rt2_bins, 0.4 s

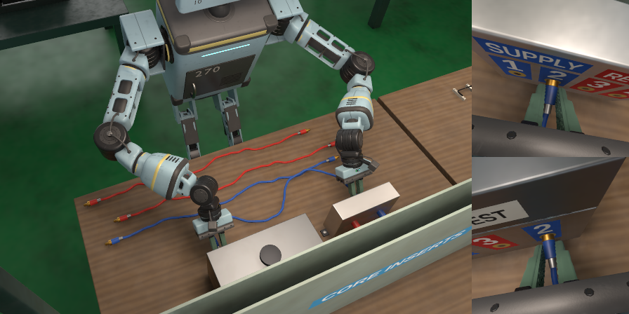R 680 -233 882, 61 0 -79, 1 -100 1, 16. L 678 267 882, 60 1 -80, 2 -100 1, 16. Base. Camera 1113 -410 2015, -53 26 -81, 40 92 3

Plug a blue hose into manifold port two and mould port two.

0 128 128 128 128 128 128 185 128 128 128 128 128 128 184 128 128 128
